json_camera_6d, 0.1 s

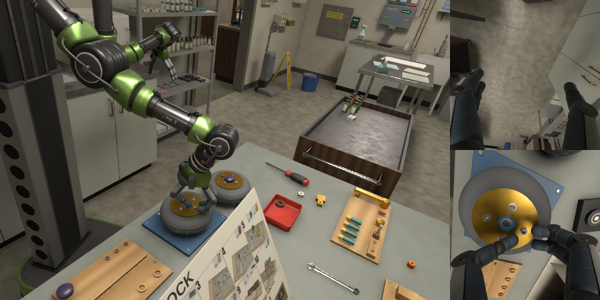R -86 166 825, -4 87 49, 99 9 -7, 18, tips 0 -18 130, 12 17 131, -12 16 130. L -327 -393 1498, -5 79 61, -91 -29 29, 126, tips 0 75 145, 12 -74 147, -12 -74 147. Base. Camera 648, 12 -86 -50
{"right": {"position": [-0.086, 0.166, 0.825], "rotation": [0.108, -0.487, 0.867, 0.993, 0.092, -0.072], "gripper": 0.018, "thumb": [0.000, -0.018, 0.130], "index": [0.012, 0.017, 0.131], "middle": [-0.012, 0.016, 0.130]}, "left": {"position": [-0.327, -0.393, 1.498], "rotation": [-0.405, 0.537, -0.740, -0.913, -0.285, 0.293], "gripper": 0.126, "thumb": [0.000, 0.075, 0.145], "index": [0.012, -0.074, 0.147], "middle": [-0.012, -0.074, 0.147]}, "base": [0.000, 0.000, 0.000]}

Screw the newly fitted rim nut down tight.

{"right": {"position": [-0.083, 0.166, 0.827], "rotation": [-0.474, -0.465, 0.748, 0.878, -0.187, 0.440], "gripper": 0.018, "thumb": [0.000, -0.018, 0.130], "index": [0.012, 0.017, 0.131], "middle": [-0.012, 0.016, 0.130]}, "left": {"position": [-0.328, -0.393, 1.498], "rotation": [-0.405, 0.537, -0.740, -0.913, -0.284, 0.294], "gripper": 0.126, "thumb": [0.000, 0.075, 0.145], "index": [0.012, -0.074, 0.147], "middle": [-0.012, -0.074, 0.147]}, "base": [0.000, 0.000, 0.000]}
